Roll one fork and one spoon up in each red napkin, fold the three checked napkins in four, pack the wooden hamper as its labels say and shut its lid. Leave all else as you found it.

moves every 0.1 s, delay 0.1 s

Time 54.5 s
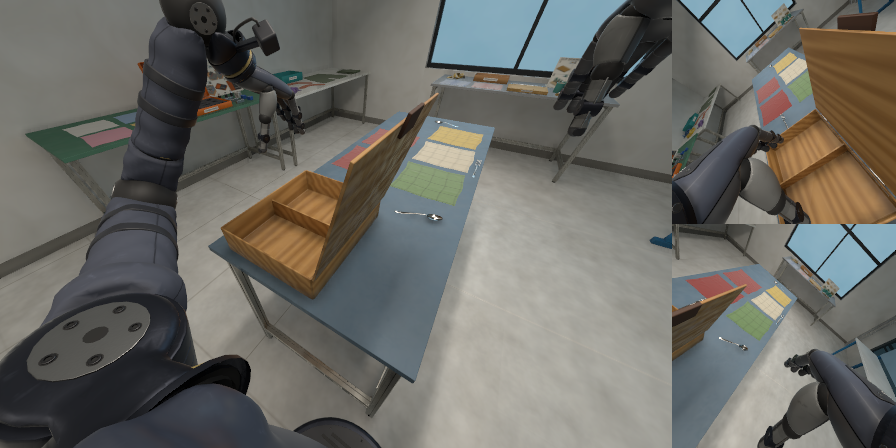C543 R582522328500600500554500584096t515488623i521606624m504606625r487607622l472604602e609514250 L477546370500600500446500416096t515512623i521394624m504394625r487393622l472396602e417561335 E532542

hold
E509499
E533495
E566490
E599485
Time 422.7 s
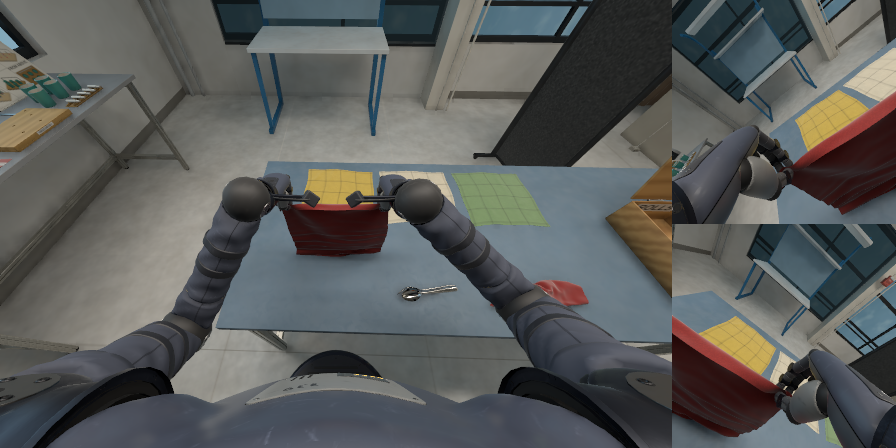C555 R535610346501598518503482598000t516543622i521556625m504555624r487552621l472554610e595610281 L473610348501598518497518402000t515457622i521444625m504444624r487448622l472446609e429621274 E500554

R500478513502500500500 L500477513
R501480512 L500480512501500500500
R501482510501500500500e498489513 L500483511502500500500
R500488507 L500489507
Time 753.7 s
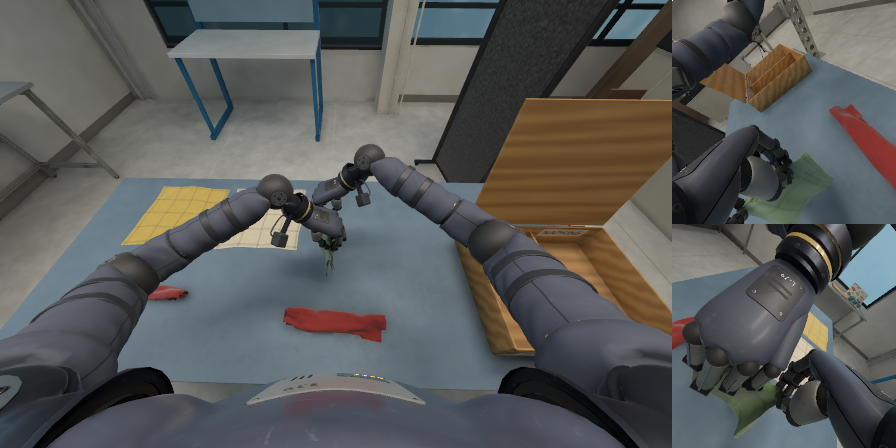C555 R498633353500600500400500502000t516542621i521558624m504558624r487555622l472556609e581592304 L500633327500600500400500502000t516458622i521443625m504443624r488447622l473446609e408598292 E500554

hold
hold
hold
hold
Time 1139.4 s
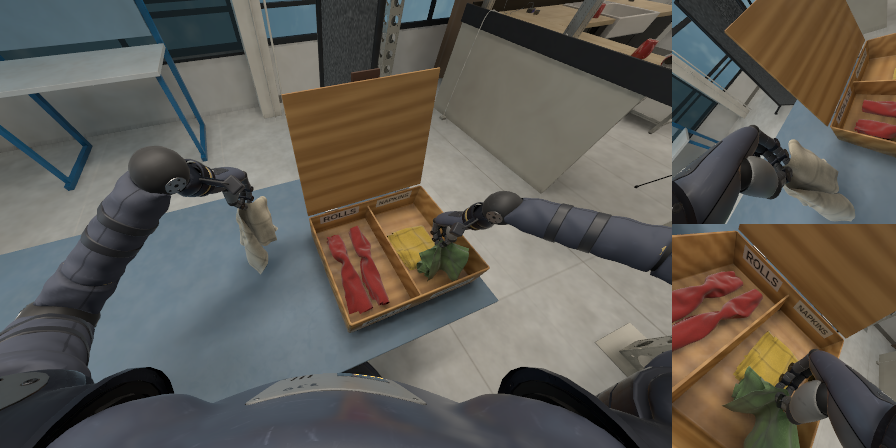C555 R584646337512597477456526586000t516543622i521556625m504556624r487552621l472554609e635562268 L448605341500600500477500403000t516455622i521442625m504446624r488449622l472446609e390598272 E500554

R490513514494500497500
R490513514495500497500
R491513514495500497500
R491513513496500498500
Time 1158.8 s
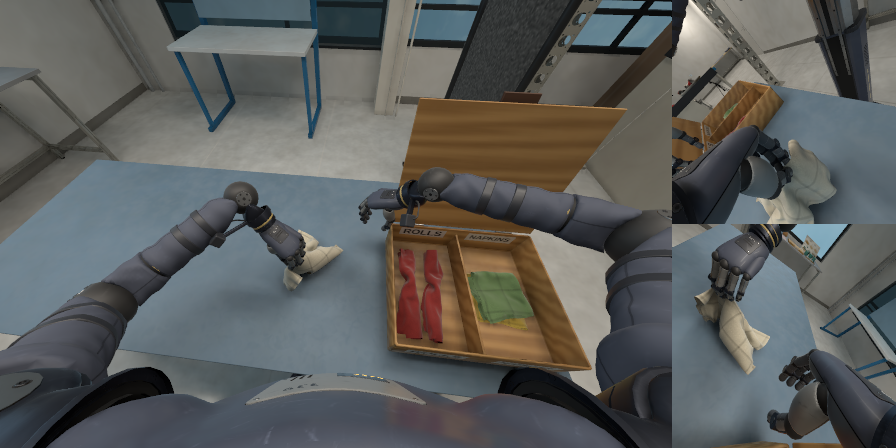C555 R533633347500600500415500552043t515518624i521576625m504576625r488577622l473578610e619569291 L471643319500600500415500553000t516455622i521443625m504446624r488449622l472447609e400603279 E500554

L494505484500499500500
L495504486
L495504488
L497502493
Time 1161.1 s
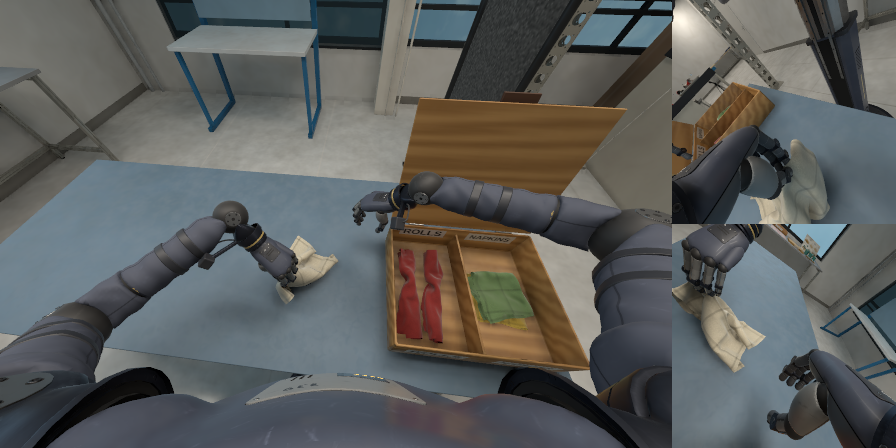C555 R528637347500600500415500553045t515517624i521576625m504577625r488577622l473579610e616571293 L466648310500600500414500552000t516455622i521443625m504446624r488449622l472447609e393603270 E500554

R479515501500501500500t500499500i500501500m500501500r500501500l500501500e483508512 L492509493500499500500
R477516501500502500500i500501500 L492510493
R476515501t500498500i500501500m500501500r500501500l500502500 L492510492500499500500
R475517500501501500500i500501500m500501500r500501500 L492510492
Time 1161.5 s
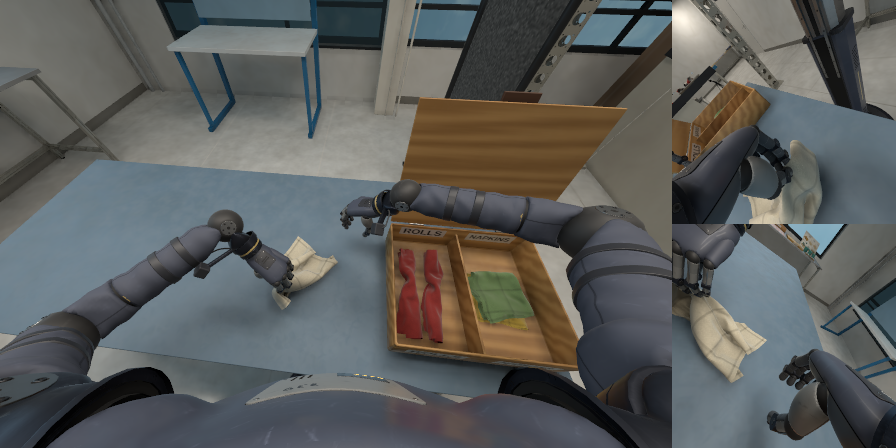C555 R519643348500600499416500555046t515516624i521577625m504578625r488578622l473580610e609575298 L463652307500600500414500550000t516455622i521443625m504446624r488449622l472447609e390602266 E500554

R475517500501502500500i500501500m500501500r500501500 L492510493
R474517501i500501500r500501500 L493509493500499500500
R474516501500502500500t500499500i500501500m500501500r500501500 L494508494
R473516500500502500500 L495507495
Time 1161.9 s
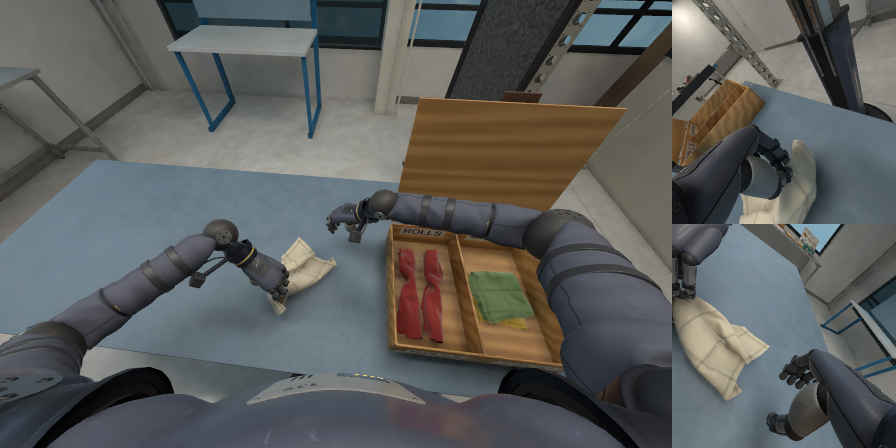C555 R509649348500600500417500556049t515515624i521578625m504579625r488579621l473581610e600582302 L460655304500600500413500549000t516455622i521443625m504446624r488449622l472447609e388602262 E500554

R473516499501502500500 L495506496
R474516499501502501500 L497503497
R475515499501502501500i500501500r500501500l500501500 L499501499
R477513499501502500500
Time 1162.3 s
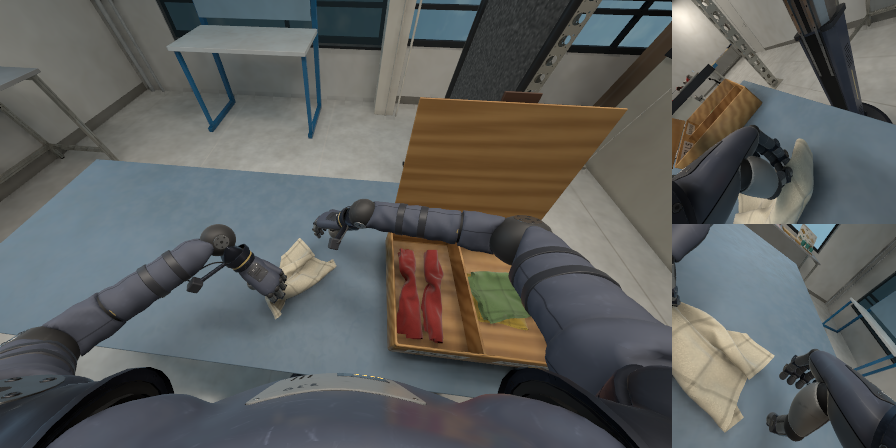C555 R497657348499600500419499559050t515514624i521579625m504579625r488580621l473581610e589588304 L458658302500600500413500549000t516455622i521443625m504446624r488449622l472447609e387601260 E500554

R478513498500502500500e478509502
R479512498e480508501
R480511498501501500500e481508500
R483509498501502500500
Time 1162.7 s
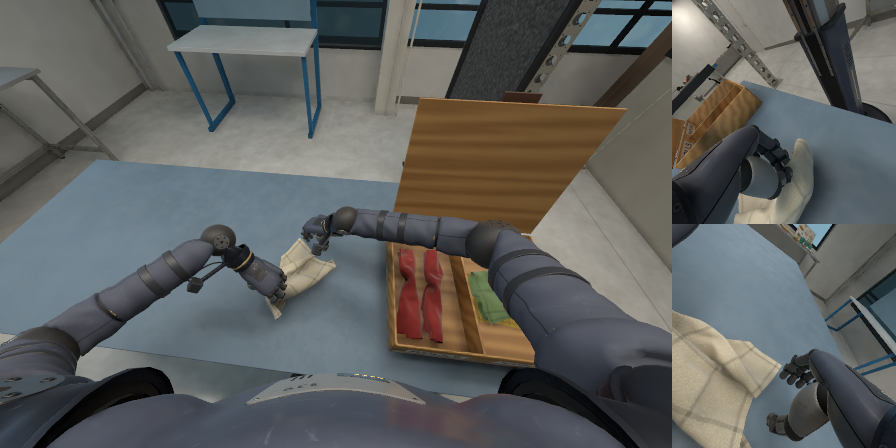C555 R487663348499600500420499561050t515514624i521580625m504579625r487580621l472582610e580593304 L458658302500600500413500549000t516455622i521443625m504446624r488449622l472447609e387601260 E500554

R486507498
R492504499
hold
hold
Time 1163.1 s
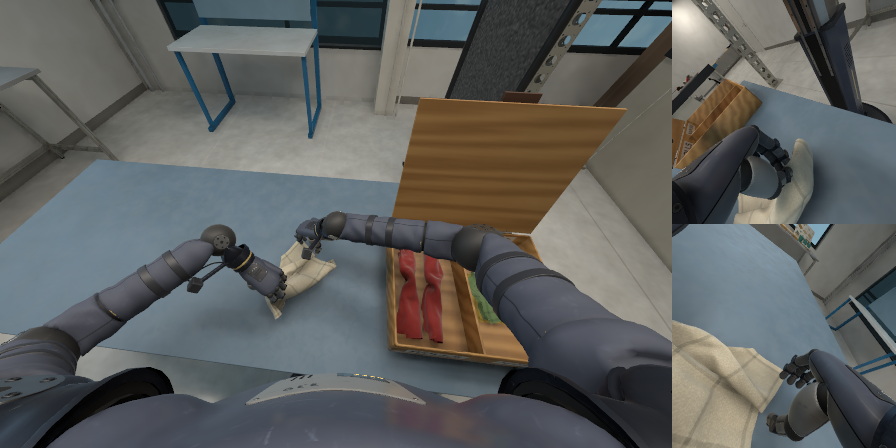C555 R482665347500600501421499562050t515514624i521580625m504579625r487580621l472582610e574595304 L458658302500600500413500549000t516455622i521443625m504446624r488449622l472447609e387601260 E500554

hold
hold
R498501497500502501500i500499500r500499500l500499500 L500500499503499498500i500509497
R496502494500504501500t500501500r500498500l500498500 L499500499506500496500t501490496i500510497
R495504492500505500500t500506500i500497500m500498500 L499500498509500495500
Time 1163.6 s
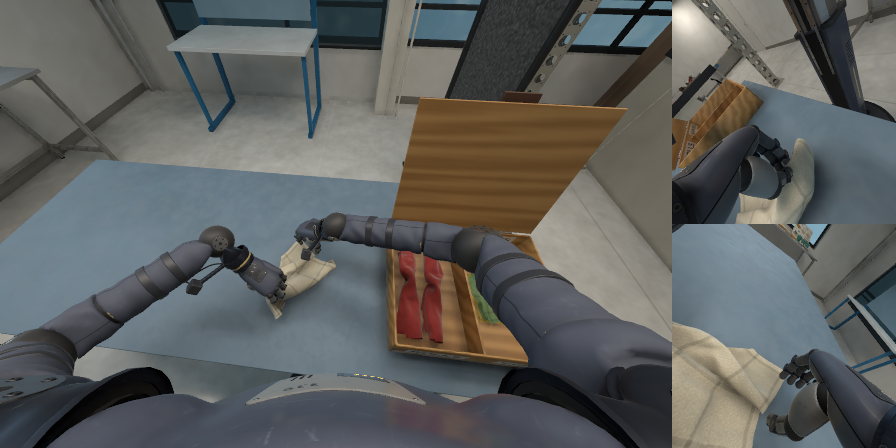C555 R482666346499600501423498563050t515514624i521579625m504579625r488580621l472582610e574596303 L458658302502600503413500549000t516455622i521443625m504446624r488449622l472447609e386601259 E500554

R494506492500505500500t500502500r500498500 L499499498510500495500
R495509493500506500500t500505500i500497500l500499500 L499500498509500495500t501489496m500503499
R497510495500506500500t500499500i500499500m500499500 L499500499507500496500
R499512497500505500500 L500500499504500498500r500501500
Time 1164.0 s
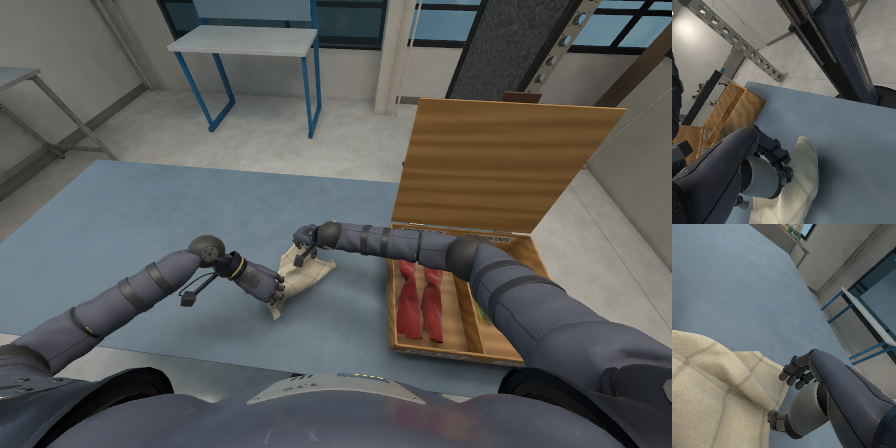C555 R480669344499600501428499570043t515519624i521576625m504577625r488578622l472580610e572600301 L458658302509598516413500549000t516455622i522443625m504446624r488449622l472447609e382598253 E500554

R499513499i500501500 L500500500m500504498
R500513500500501500500 Lt501489495i498511496l500501500
R500511500t500496500i500504500m500503500r500503500l500503500
R500507500i500503500
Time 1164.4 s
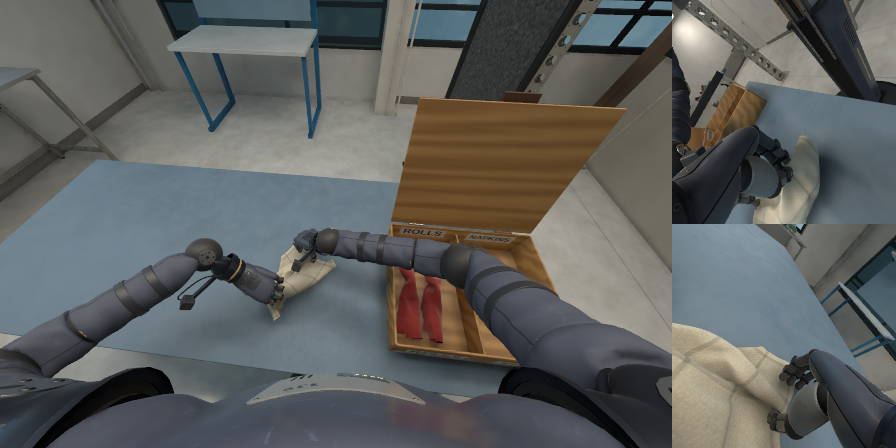C555 R479674343499600501431499572045t515517624i521577625m504577625r488578622l472580610e570604299 L458658302510598518413500549000t516455622i521443626m504447624r488450622l472448609e381598252 E500554

R499503501t500496500i500503500m500504500r500503500l500503500
R499502502t500494500i500504500m500505500r500504500l500504500
R499502502t501494500m500503500
R498502502t501490500i500506500m500506500r500506500l501503500
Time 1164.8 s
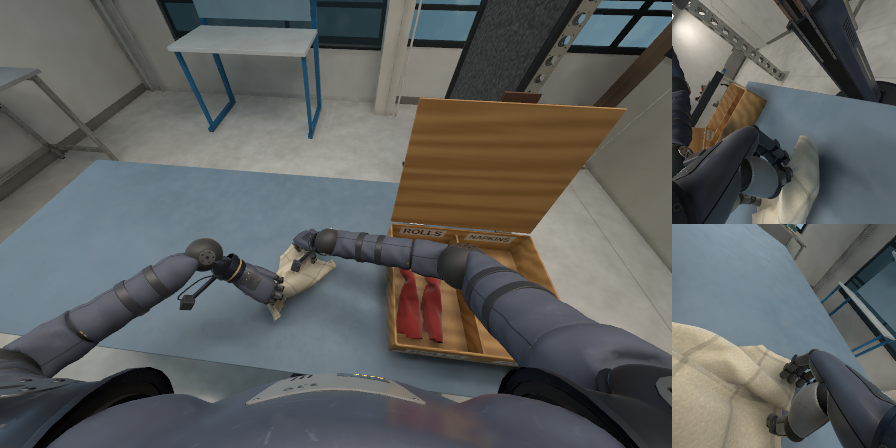C555 R478675344499600501431499572055t515512624i521582625m504582625r487583622l472585610e568604299 L458658302510598518413500549000t516455622i520443626m504447624r488450622l472448609e381598252 E500554

R498502502t501492500i500503500m500503500r500503500l500502500
R499502502t501488500i500507500m500509500r500507500l501504499
R499502502t500492500i500504500m500506500r500504500l500504499
R499502502t500489499i500508500m500512500r500508500l500508497
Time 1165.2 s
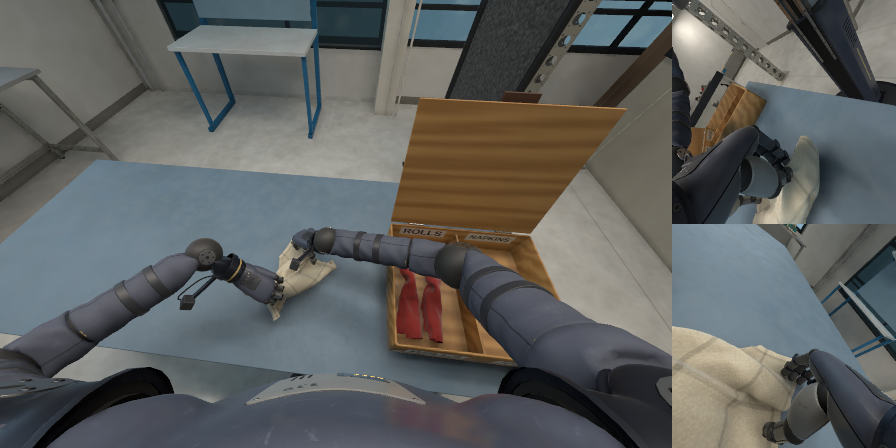C555 R478675345499600501431499572073t515501624i521589626m504589625r487589622l473589609e567604299 L458658302510598518413500549000t516455622i520443626m504447624r488450622l472448609e381598252 E500554

R499502502m500510500
R499502502t500490499i500507500m500513500r500508500l500506497
R498502502t500493499i500505500m500510499l499505498
R498501502t500493498i500507500m500510499r500507500l499507497
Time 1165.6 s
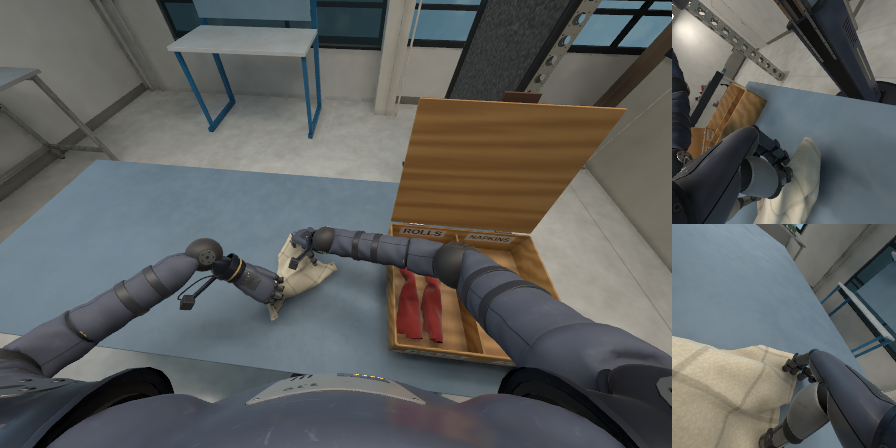C555 R477675346499600501431498572096t515489623i521597626m504602625r487598622l473595607e566604299 L458658302510598518413500549000t516455622i520443626m504447624r488450622l472448609e381598252 E500554

R498501502t501494498i500505500m500509499r500506500l499507496
R498501503t501494497i500506498m500505500r500506500l500506497
R499500502500500499500t500501501i499505499m500499501
R500500501t499505502i499505498m500496501
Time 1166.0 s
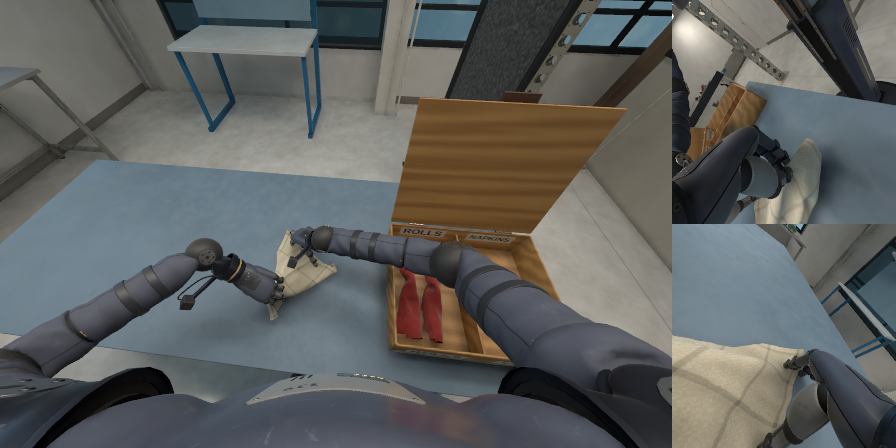C555 R476675347499600501431499572096t516482621i522603625m504611624r487606622l472602604e565604299 L458658302510598518413500549000t516455622i520443625m504447624r488450622l472448609e381598252 E500554

Rm500495501
Rt500503501i500500501m500495501
R500500500
R500495500m500496501
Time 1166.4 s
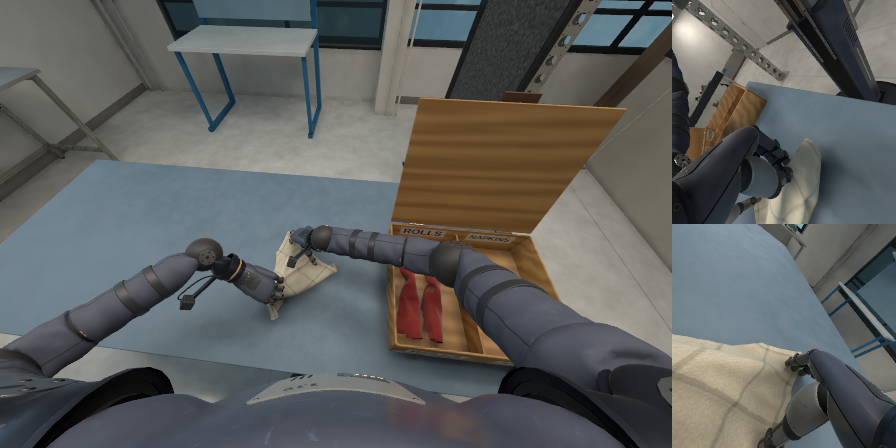C555 R476675347499600501431499572096t515488623i521607624m504608625r487606622l472604603e564603299 L458658302510598518413500549000t516455622i520443625m504447624r488450622l472448609e381598252 E500554

R501489500t500509501i500496501m500494500r500496500l500497502e504493505
R503485499t500516502i500489501m500488500r500488500l500491505e508492506
R505485498t500511501i500489500m500489500r500489500l500491505
R503490498t500505500i500491499m500495500r500490500l500492503
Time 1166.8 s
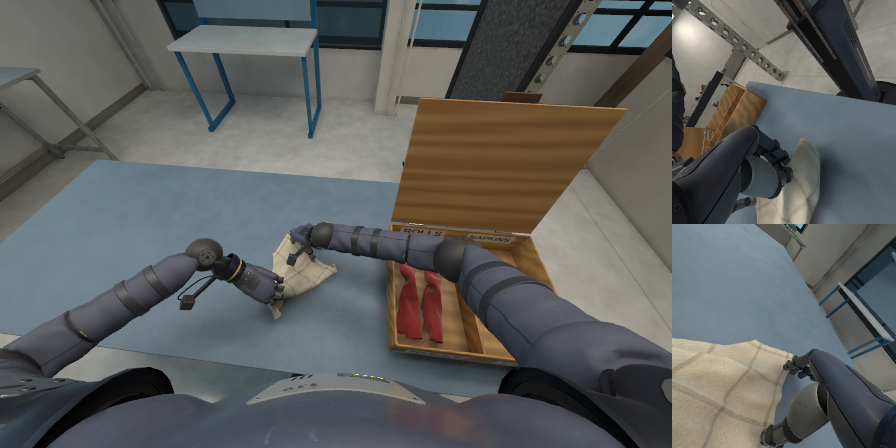C555 R477671346500600501431499572082t515499625i521596626m504597625r487598622l472598606e566601301 L458658302510598518413500549000t516455622i520443626m504447624r488450622l472448609e381598252 E500554

Rt500503500i500498500m500495500r500496500
Rt500504500i500499500m500498500r500497500
R500500500t500512501i500495501m500496500
Rt500502500i501500500m500499500
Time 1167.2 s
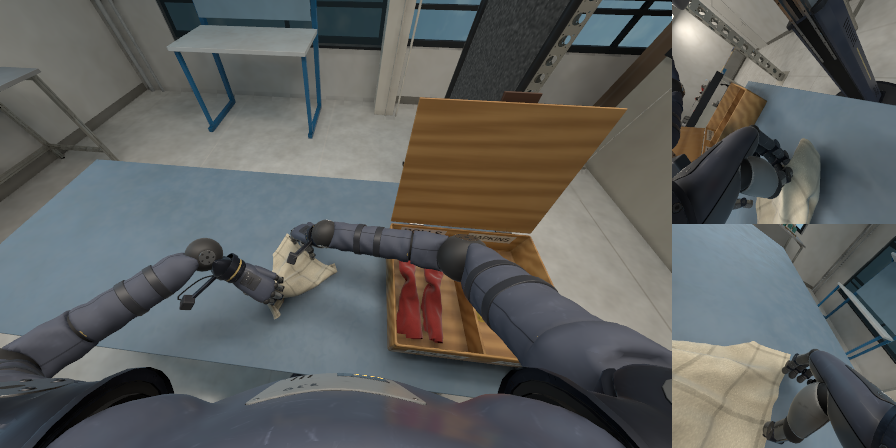C555 R477669346500600501431499572072t515505625i521591626m504592625r487591622l473588609e568601301 L458658302510598518413500549000t516455622i520443626m504447624r488450622l472448609e381598252 E500554

Rt500497500i501500500m500499500
Rt500494499i500501499
hold
Rt500499500m500499500l499502500
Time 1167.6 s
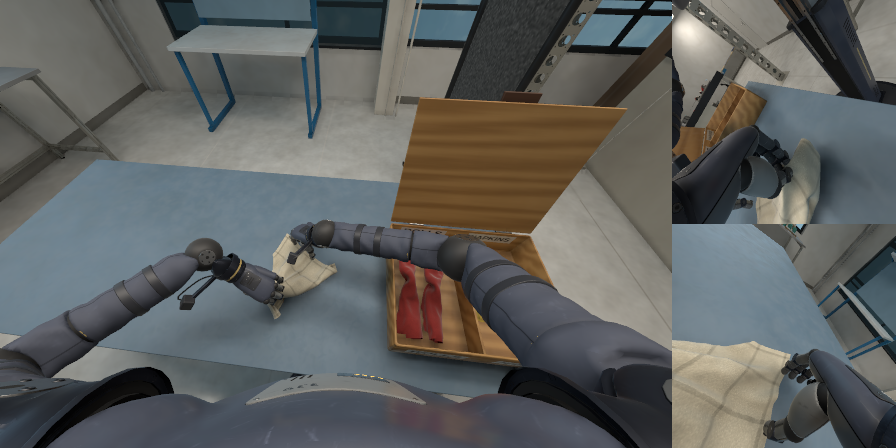C555 R477669346500600501431499572071t515504624i521590625m504591625r487591622l473588609e568600301 L458658302510598518413500549000t516455622i520443626m504447624r488450622l472448609e381598252 E500554

R501500497t500503500i500498500r500496500l500501500
R502500491500499500500t500508501i500496501m500498500r500493500l500499500
R503501487500497501500t500505500i500494500m500495500r500495500l500496500
R504502485500496501500t500504500i500495500m500494500r500495500l500496500
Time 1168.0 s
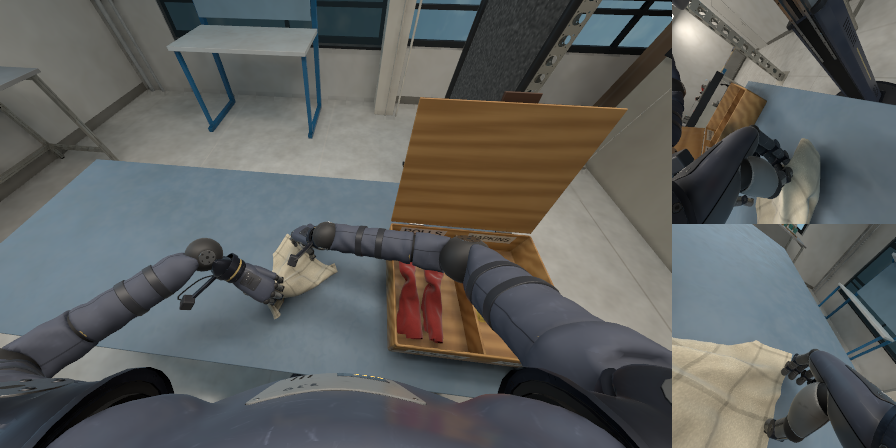C555 R478669344499600501430499571064t515509625i521587626m504589625r487586622l473588609e569601301 L458658302510598518413500549000t516455622i520443625m504447624r488450622l472448609e381598252 E500554

R504503485500496500500i500496500m500495500r500495500l500496500
R503503485500496500500t500503500i500495500m500495500r500495500l500496500
R503504488500496500500t500503500i500495500m500495500r500495500l500496500
R503505492500495500500t500504500i500496500m500495500l500497500
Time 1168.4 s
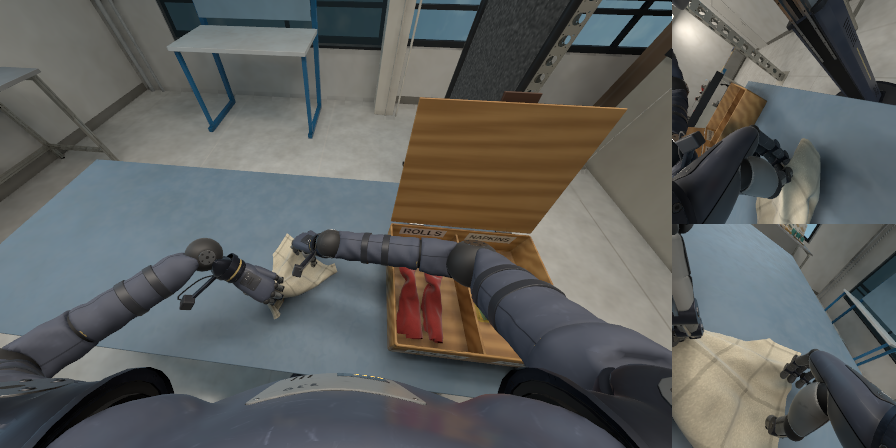C555 R479670337499600501426498567054t515512625i521580625m504582625r487580622l473582609e573602299 L458658302510598518413500549000t516455622i520443626m504447624r488450622l472448609e381598252 E500554

R501506495500496501500t500504500m500496500
R500508498500498501500t500502500i500498500m500499500
R500510499t500507499i500496499m500498499
R500509500t500502500i500498500m500499500
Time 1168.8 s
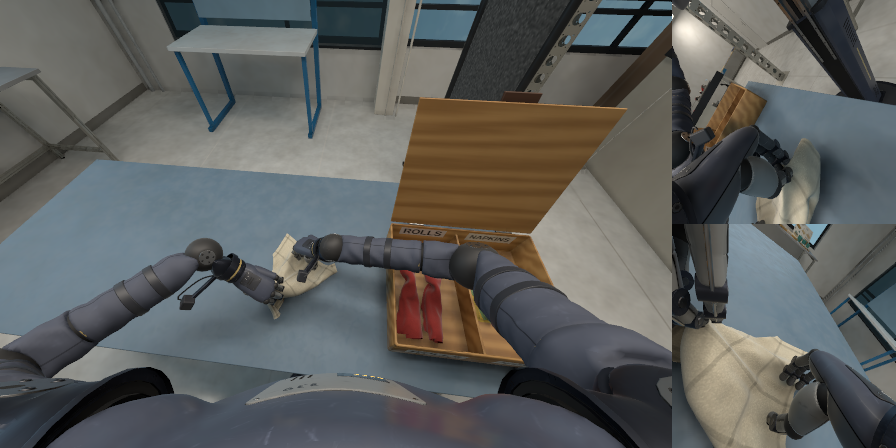C555 R479673336498600501423498563047t515516625i521577625m504578625r487578622l473580609e574603298 L458658302510598518413500549000t516455622i520443626m504447624r488450622l472448609e381598252 E500554

R500507500i500501500
Rt500498500
hold
Rt500498500
